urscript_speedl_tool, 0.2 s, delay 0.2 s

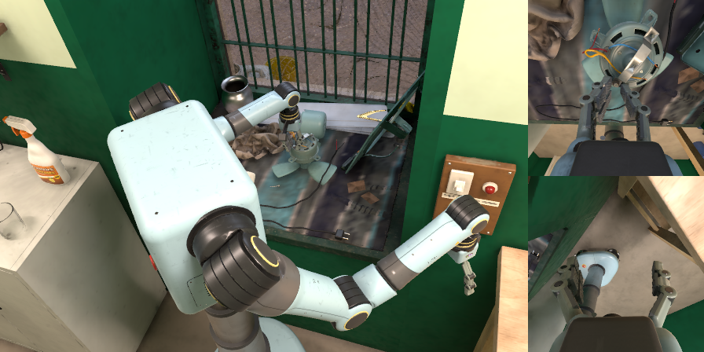R 324 1094 636, 0 100 0, 43 0 -90, 104. L -44 1206 1238, 1 100 1, 94 0 -33, 16. Camera 1342, -9 73 67, 99 12 0

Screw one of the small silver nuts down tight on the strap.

speedl(in_tool([0.000, 0.000, 0.000, 0.00, 0.00, 0.00]), a=5) # right
rq_move(0) # right
speedl(in_tool([0.001, 0.004, 0.000, 0.00, 0.00, -0.13]), a=5) # left
rq_move(232) # left
